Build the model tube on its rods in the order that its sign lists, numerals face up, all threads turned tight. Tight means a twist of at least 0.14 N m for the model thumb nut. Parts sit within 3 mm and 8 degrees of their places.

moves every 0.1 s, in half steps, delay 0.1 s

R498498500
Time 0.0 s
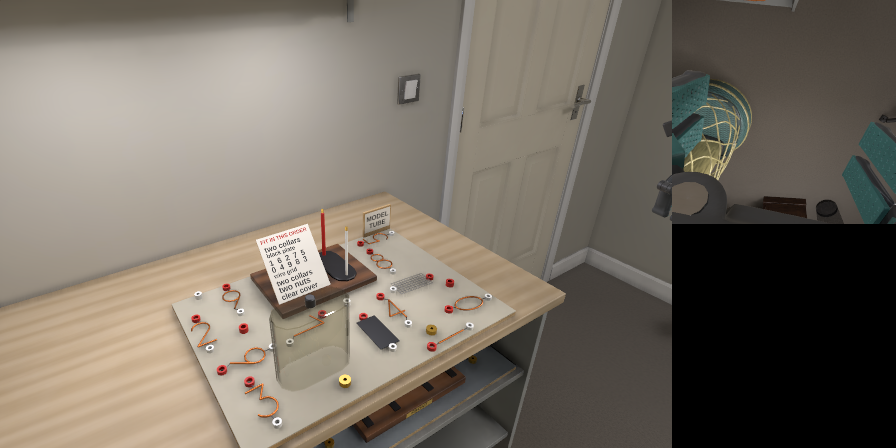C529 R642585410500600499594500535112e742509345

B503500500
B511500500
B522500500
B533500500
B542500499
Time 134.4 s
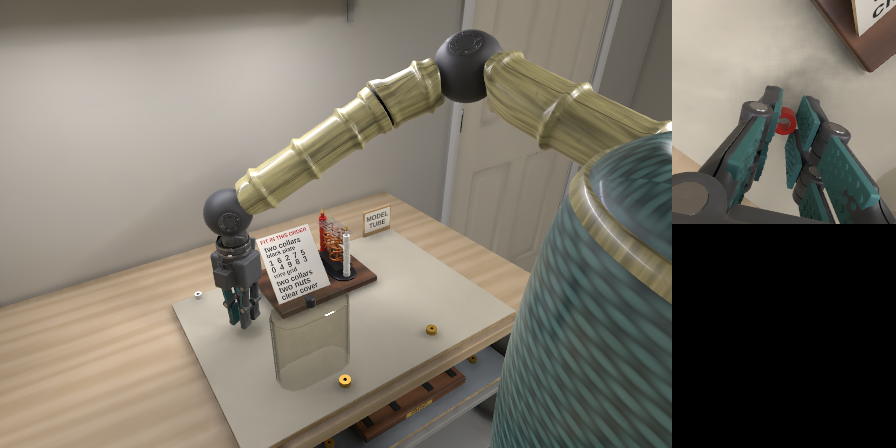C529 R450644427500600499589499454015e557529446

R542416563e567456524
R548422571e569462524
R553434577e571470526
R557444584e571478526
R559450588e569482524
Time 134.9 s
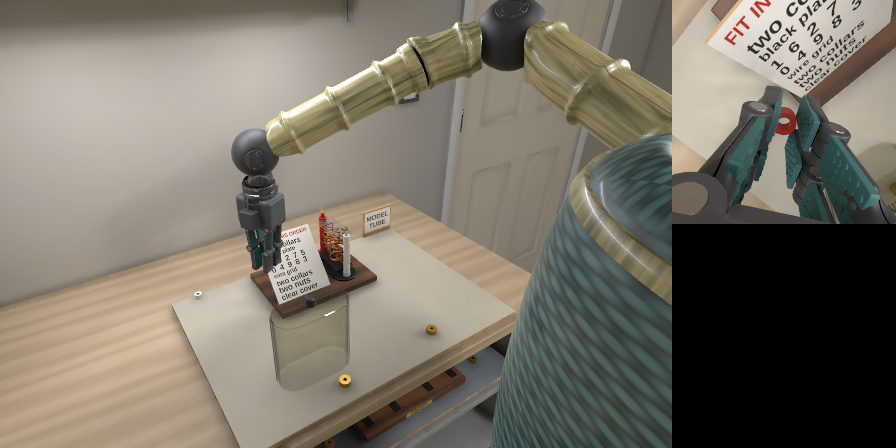C529 R463623446499600499589500454015e577520453

R561454590e569486522
R561458590e567490522
R560464592e563494520
R560472592e559498518
R559486586e553506517
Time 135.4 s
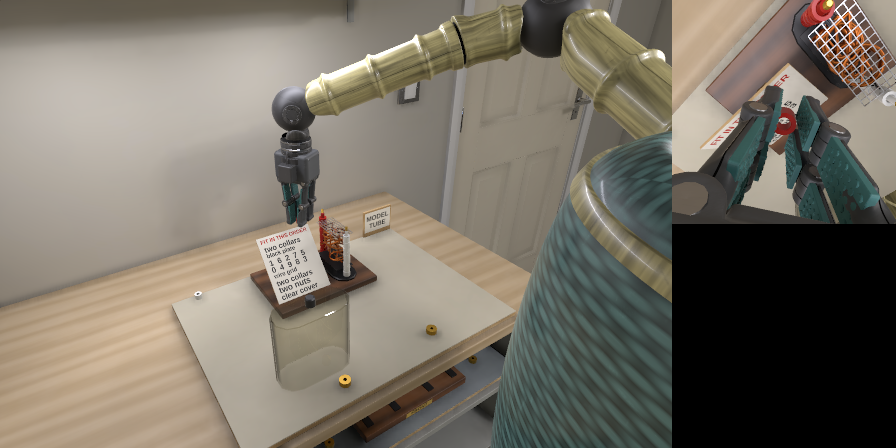C529 R479612471499600499589500454015e596518459

R551496577e545512517
R536506558e529512512
R524510536e518508507
R511506515e508504504
hold
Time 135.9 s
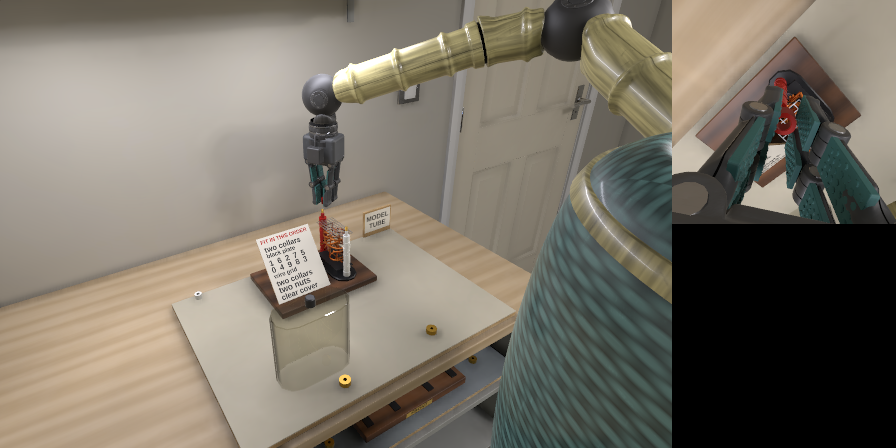C529 R490612487499600499589500454015e603520463

hold
hold
R491504491
R483510483
R485514485
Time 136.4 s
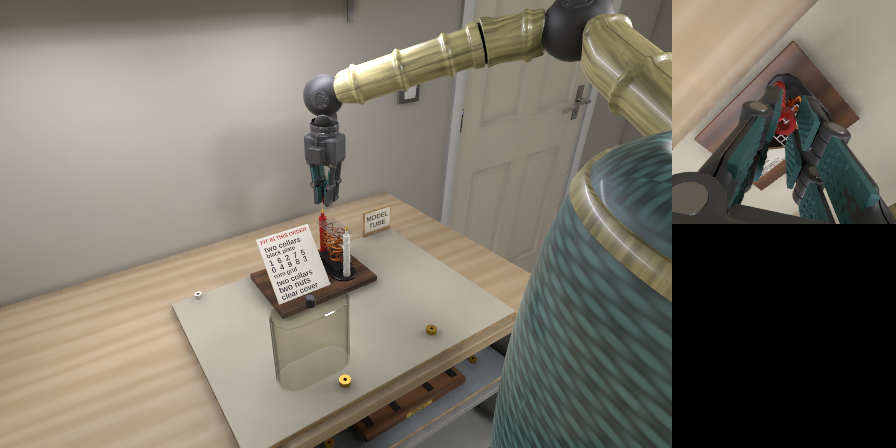C529 R489612486499600499589500454015e601520462

R492514494
R498516498500500500500
R500516500
R500516500
R498516498e498512504
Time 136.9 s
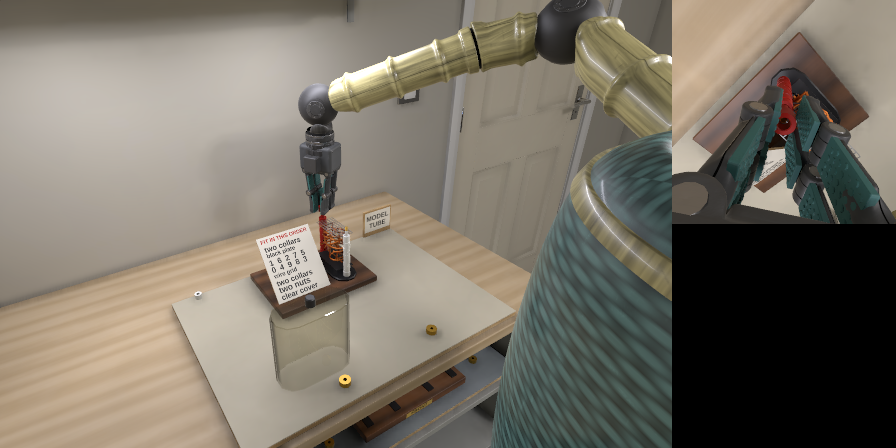C529 R488617485500600499589500454015e600522462

R500518498e498512504
R500516500e498510504
R500510500e498506502
Re498504502
hold
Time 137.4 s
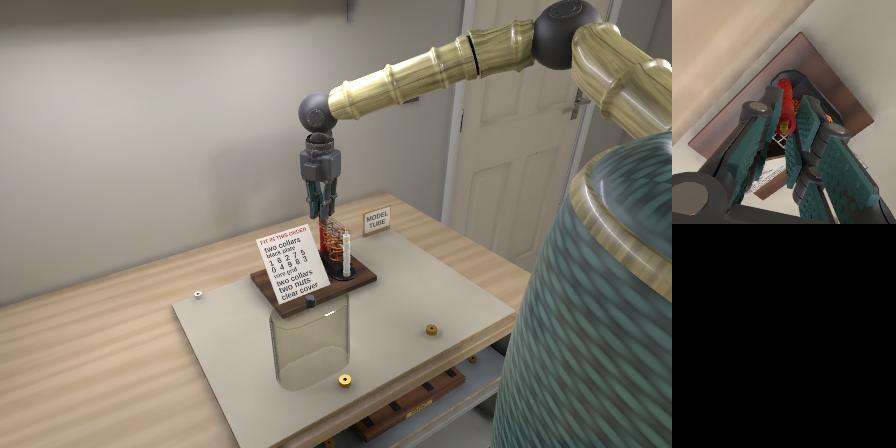C529 R488620485500600499589500454015e599524463

hold
R500500500500500500533
hold
hold
hold
